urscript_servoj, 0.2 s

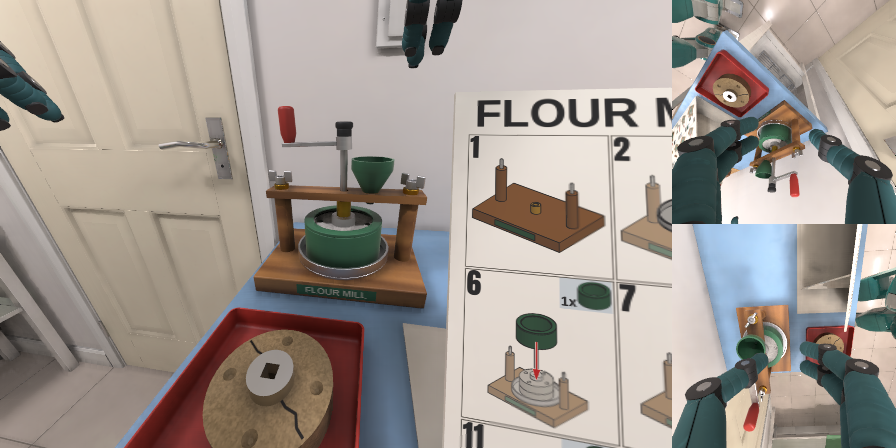R joints 135 64 -107 100 -55 83 77, 437 -168 1138, 0 -1 -100, -92 39 -1, 34, tips 0 -26 145, 12 25 146, -12 25 146. L joints 105 81 -81 113 -65 64 74, 449 165 1083, 16 -40 -90, 93 37 0, 55, tips 0 36 146, 12 -36 147, -12 -36 146. Torso joints 478. Base. Head -14 24. Camera 198 -23 1065, 88 -23 -41, -25 -97 0
servoj([2.3595, 1.1185, -1.8594, 1.7423, -0.9590, 1.4499, 1.3362]) # right
rq_move(186) # right
set_thumb([0.000, -0.026, 0.145]) # right
set_index([0.012, 0.025, 0.146]) # right
set_middle([-0.012, 0.025, 0.146]) # right
servoj([1.8366, 1.4082, -1.4159, 1.9725, -1.1365, 1.1122, 1.2971]) # left
rq_move(144) # left
set_thumb([0.000, 0.036, 0.146]) # left
set_index([0.012, -0.036, 0.147]) # left
set_middle([-0.012, -0.036, 0.146]) # left
set_torso([0.478])
set_base([0.000, 0.000, 0.0000])
set_head([-0.2505, 0.4198])

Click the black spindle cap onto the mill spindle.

servoj([2.4010, 1.2355, -1.8663, 1.9097, -0.9528, 1.4539, 1.3892]) # right
servoj([1.8274, 1.4002, -1.4219, 1.9663, -1.1387, 1.1080, 1.2941]) # left
set_thumb([0.000, 0.037, 0.146]) # left
set_torso([0.479])
set_base([0.000, 0.000, -0.0001])
